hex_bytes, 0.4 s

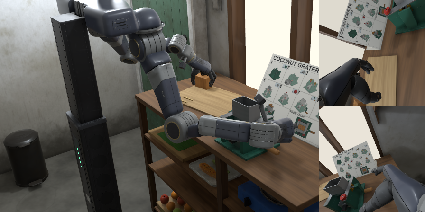R 304 653 1174, -16 50 85, 98 1 18, 96, tips 15 -12 123, 24 106 124, 7 107 126, -10 40 66, -21 39 59. L 130 706 1751, -4 94 33, -99 -8 11, 62, tips 15 -8 125, 24 -85 126, 6 -85 126, -10 -40 66, -21 -39 59. Base. Camera 870, -4 42 91, 99 10 0

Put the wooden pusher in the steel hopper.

8037FF80380080080000080080080080080080080080080080080080080080080038A7FD9E877F9874F15A6800800800800800800800800800800800800800800800800800800
